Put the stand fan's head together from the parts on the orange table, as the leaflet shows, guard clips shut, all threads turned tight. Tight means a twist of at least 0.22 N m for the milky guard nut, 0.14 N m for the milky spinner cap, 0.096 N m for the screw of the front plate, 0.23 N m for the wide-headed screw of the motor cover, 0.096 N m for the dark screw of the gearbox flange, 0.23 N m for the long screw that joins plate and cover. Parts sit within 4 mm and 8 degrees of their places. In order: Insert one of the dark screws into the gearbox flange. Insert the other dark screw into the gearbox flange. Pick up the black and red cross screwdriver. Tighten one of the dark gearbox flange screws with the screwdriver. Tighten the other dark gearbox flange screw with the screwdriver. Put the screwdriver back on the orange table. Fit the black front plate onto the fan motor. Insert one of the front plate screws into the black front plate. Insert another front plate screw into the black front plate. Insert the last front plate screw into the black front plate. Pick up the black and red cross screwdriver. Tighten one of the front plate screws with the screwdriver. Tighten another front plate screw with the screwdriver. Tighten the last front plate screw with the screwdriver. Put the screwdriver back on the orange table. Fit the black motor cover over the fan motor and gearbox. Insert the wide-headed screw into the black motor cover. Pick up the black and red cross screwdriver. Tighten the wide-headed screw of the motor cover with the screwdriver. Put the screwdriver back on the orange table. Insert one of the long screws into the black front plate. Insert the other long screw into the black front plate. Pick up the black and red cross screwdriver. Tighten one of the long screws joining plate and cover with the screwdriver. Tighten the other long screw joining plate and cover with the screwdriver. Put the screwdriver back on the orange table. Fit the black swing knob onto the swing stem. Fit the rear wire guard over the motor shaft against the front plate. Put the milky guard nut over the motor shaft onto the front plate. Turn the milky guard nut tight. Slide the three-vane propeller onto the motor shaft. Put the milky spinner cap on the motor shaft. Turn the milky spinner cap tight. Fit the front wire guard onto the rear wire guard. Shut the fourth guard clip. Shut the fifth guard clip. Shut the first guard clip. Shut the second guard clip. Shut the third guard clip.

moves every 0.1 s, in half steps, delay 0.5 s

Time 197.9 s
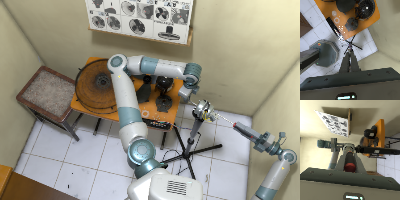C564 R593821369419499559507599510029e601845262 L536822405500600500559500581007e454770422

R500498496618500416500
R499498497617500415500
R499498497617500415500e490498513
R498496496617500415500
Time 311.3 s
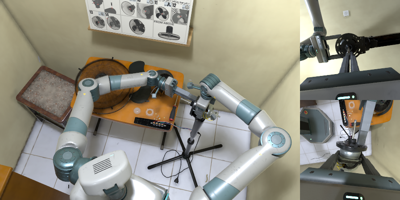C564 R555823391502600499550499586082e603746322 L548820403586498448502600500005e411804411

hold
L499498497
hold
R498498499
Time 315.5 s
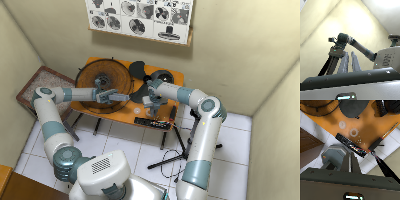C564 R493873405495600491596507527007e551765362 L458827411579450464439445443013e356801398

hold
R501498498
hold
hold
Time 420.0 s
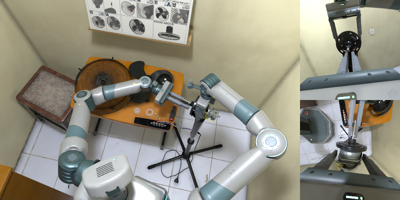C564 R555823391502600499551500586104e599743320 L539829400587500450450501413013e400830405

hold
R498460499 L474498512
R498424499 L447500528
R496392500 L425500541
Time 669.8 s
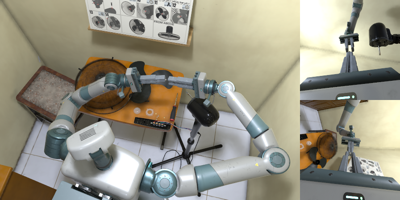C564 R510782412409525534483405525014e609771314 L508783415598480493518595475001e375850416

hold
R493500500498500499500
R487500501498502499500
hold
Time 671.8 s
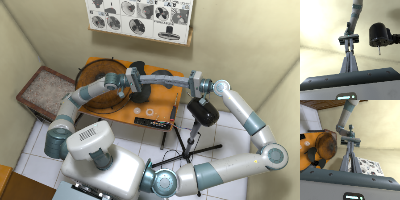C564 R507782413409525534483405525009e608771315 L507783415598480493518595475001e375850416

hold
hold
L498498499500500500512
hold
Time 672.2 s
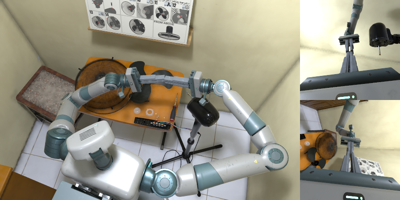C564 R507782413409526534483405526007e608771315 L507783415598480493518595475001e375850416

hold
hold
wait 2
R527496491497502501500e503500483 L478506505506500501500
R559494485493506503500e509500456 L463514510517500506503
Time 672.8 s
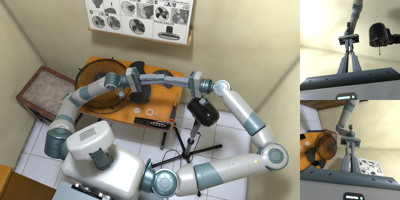C564 R507782413409525534483405525007e608771315 L507783415598480493518595475013e375850416

R603500482486516508500e512508427 L472522506539502517503
R631510483478524512500e513516411 L499526494561504526500
R653516482473530516500e511520399 L525526487578506534500
R661522480469532519500 L538528484587508538503
R662522471467534522500 L541526483589510539500
R660520463465534525500 L539526482592514538500
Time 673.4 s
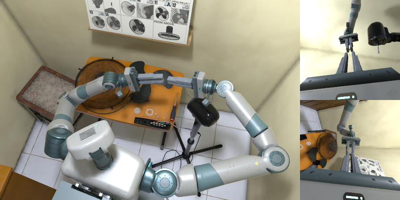C564 R515782412410525536485405529007e609771309 L504785416598484491515597482016e368845418

R655520453464534532500 L538526481592518538500
R651520443463534536500 L538526481592522538503
R642526428461534544500 L536526480590526537500
R631530414459532550500 L534526483590528537500e574372539
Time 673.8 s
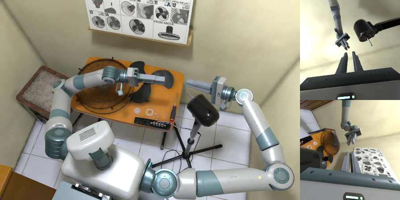C564 R539785409415523547501411545007e611775293 L509790414599507485497597526019e369827429

R611542397456530555500 L532524482588532536500
R592554387456526560500 L532524482587534538503
R566570379453522560500 L529524483586536540500
R544584377452518562500e462514398 L529522483585538541500e570416506
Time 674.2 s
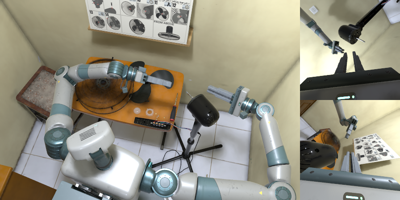C564 R564789401421518558526424559007e610779276 L516794411593534486485570569022e379809438

R521594376452514562500 L528522485582542542500e605378495
R502598388454512559500 L527520484580544545500e608370485
R478590425464508546500 L527518484579544547500
R465574469475506529500 L525518483576544548500
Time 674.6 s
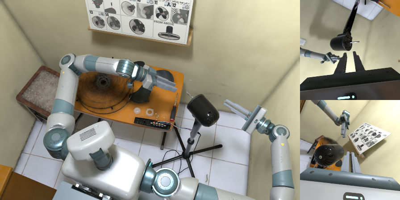C564 R580797384426509567556453568007e605782257 L521798409581557492490527596025e392789442

R466548498486502515500 L524518484574546548500
L522518488571546549500
R489508503 L525526490568546550500
L529534495562542548500
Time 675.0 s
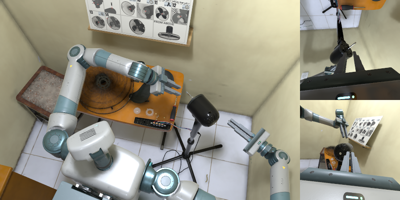C564 R583812366430502571571491570007e599783244 L526802406565576505513483598025e408770441

L532550506544530535500
L532560517527518521500
L522548518
L510530511
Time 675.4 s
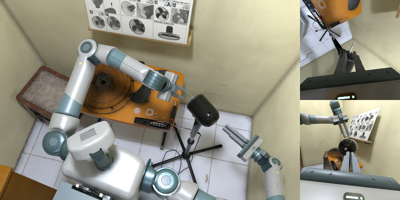C564 R579818366430502572572500570007e599783244 L530805404547585523544455578025e426754433

hold
hold
hold
L498498499
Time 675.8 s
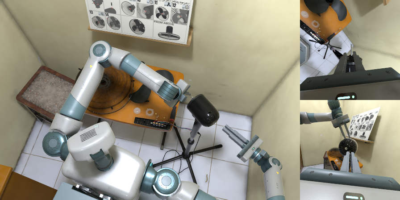C564 R579819366430502572572500570007e599783244 L536814406537586534561450561025e438752428

hold
hold
R496496500
L497496501
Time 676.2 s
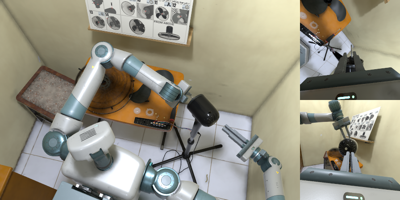C564 R579818366430502572572499570007e599783244 L536816406537586534561449561025e439753428

hold
hold
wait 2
L503510507498506496500
L509522515495514492500
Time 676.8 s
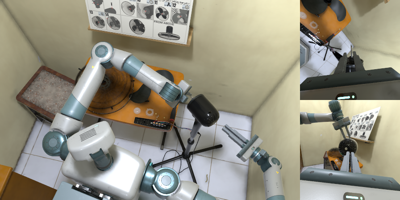C564 R578818366430502572572500570007e599783244 L536815407537586534561449561025e438753428

R497498501 L513534525495520490500
L515536528493522489500
L516538527493522489500
L517536525493522489500
L511526516
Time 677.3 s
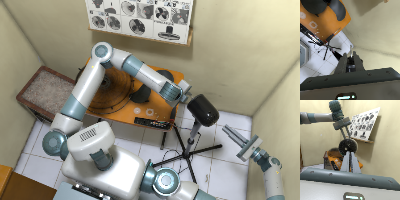C564 R578818366430502572572499570007e599783244 L537817407539586532562449560025e437755429

L505514510497510493500
hold
hold
hold
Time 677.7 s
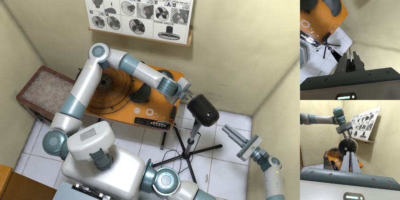C564 R578818367430502572572500570007e599783244 L540823412548585524566448554025e432763433

hold
hold
L497498498
L498498496
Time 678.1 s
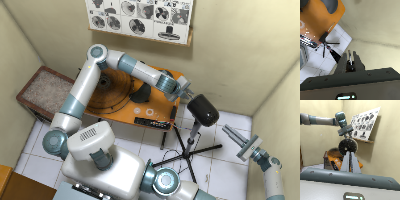C564 R578818367430502572572500570007e599783244 L541825413551584521567447552025e429766435

hold
hold
L497498498500500500475
hold
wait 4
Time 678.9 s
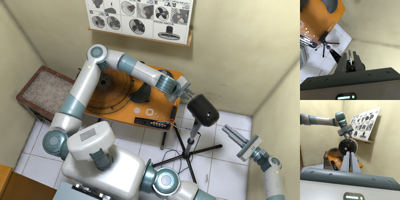C564 R578818367430502572572500570007e599783244 L541825413551584521567447552008e429766435

L496496495501494503500
L494492491504488505500
L493490489505484508500
L495486485508484510500
L496484483508484510500
L497480479508484510500
L497480479506482509500
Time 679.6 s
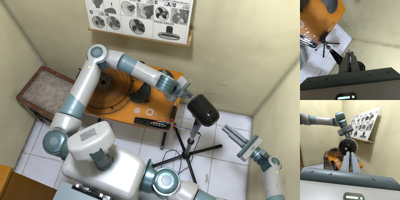C564 R578818367430502572572500570007e599783244 L541825413550584521567447553007e430766434

L497480479507484507500
hold
L499488487503494502500
hold
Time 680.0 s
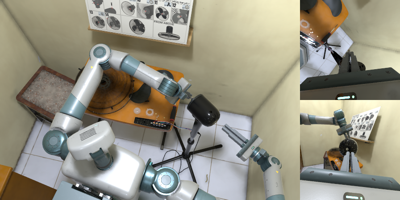C564 R578818367430502572572500570007e599783244 L540824412543586528565449557007e436762431

hold
hold
hold
L501492494
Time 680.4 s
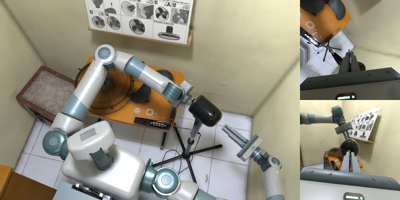C564 R579818367430502572572500570007e599783244 L539823410537586535562449560007e441758428

L500494496
L499496497
L498498499
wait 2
R488498504500502500500
R479496511498502499500
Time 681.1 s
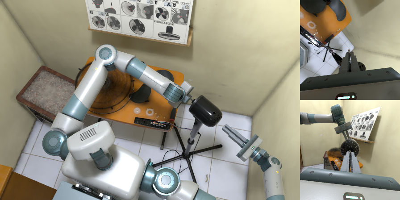C564 R578818367430502572572500570007e599783244 L539823410536587535562450561007e441758428

R472496518
R474496519499502497500
R481498516
hold
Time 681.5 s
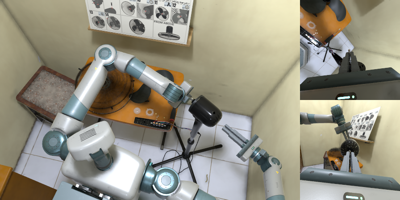C564 R578818367430502572572500570007e599783244 L539823410536586535562450560007e441758428

hold
hold
hold
R494496501
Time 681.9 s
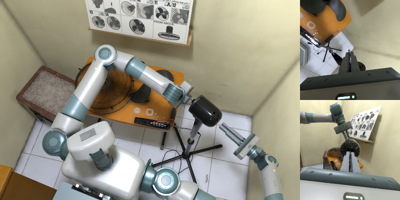C564 R575818370431503572573499569007e599783245 L539823410536586535562450560007e441758428

R491496504
hold
hold
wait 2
R496498502
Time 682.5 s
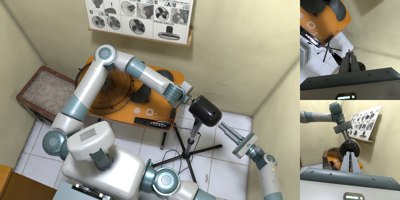C564 R574818370431503573573499569007e600783245 L539823410536586535562450560007e441758428

R493498503
hold
hold
hold
R498498499
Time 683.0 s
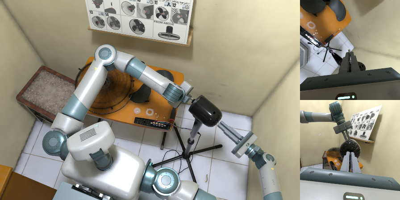C564 R573818371431503573573499569007e600783245 L539823410536586535562450560007e441758428

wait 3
R494498501
R493498503
R491498506
R491498506
hold
hold
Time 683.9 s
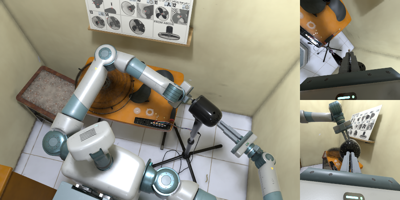C564 R573818371431503573573499569007e600783246 L539823410536586535562450560007e441758428

hold
R496498500500500500506
R497498498
hold
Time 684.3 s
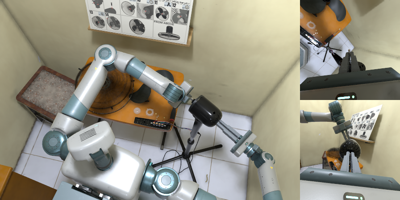C564 R572818372431503573573499569007e600783246 L539823410536586535562450560007e441758428

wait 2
R501498494
R505498492
R505496492
hold
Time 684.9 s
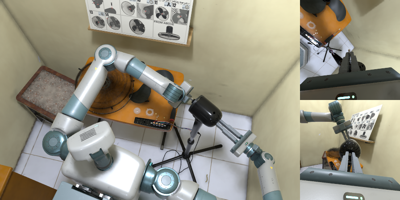C564 R572818372431503573573499569013e600783246 L539823410536586535562450560007e441758428

hold
R499498497
hold
hold
hold
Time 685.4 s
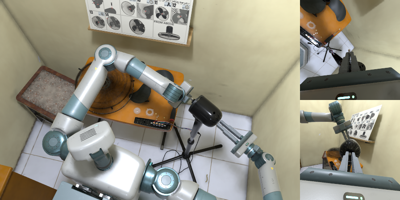C564 R573818371431503573573499569013e600783246 L539823410536586535562449560007e441758428

hold
R497498498500500500497
hold
R497498498500500500497
hold
R498496499500500500497
hold
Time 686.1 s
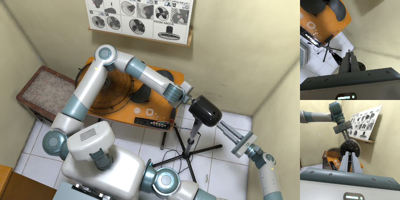C564 R573818371431503573573499569009e600783246 L539823410536586535562449560007e441758428

hold
hold
R494498501
R492498505
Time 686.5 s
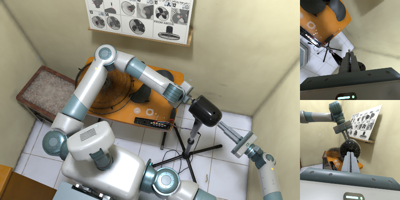C564 R573818371431503573573499569000e600783246 L539823410536586535562449560007e441758428

R491498506
R491498506
R492498505
hold
hold
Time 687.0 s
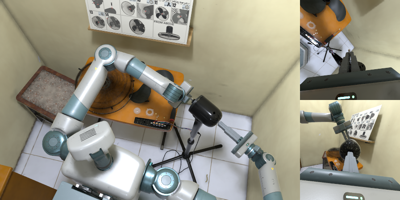C564 R573818371431503573573499569000e600783246 L539823410536586535562449560007e441758428

R496498500
R503498492500500500513
R514498481
R525496471
R522496472
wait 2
